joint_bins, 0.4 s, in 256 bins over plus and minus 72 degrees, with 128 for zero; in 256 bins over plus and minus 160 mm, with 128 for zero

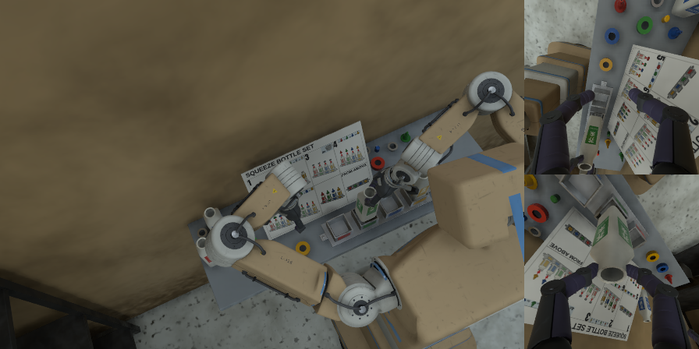R joints 108 -9 -107 108 -60 -8 72, 319 45 1014, 24 25 -94, -71 70 0, 30, tips 0 -23 145, 0 24 146. L joints 125 45 -121 123 -72 17 0, 331 304 1059, 0 -1 -100, 96 28 0, 45, tips 0 31 146, 0 -31 146. Torso joints 581. Base. Camera -113 416 2286, 45 -7 -89, -40 -91 -13

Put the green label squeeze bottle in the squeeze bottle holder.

125 127 126 127 129 125 128 32 128 128 128 128 128 128 128 128 128 128 128 128 128 92 128 128 128 128 128 128 128 128 128 128
